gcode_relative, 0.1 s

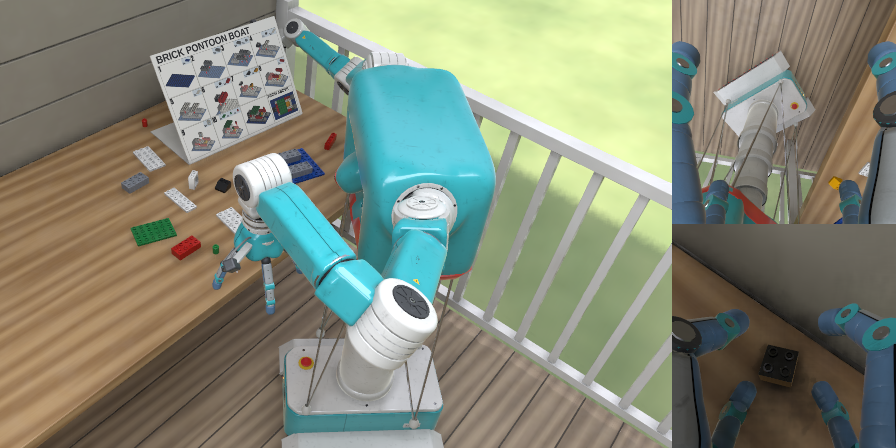R 392 -803 71, 84 -7 -53, -44 -67 -60, 64, tips 0 -39 123, 38 0 123, 0 39 123, -39 0 123. L 333 329 301, 0 0 -100, 97 24 0, 126, tips 0 73 123, 73 0 123, 0 -73 123, -73 0 123. Base. Camera 350 1073 1134, -13 -72 -68, -99 9 10

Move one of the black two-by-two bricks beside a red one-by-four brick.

T1 G91 G1 X3.7 Y1.6 Z-0.7 A-0.1 B-0.4 C0.0 S64.2
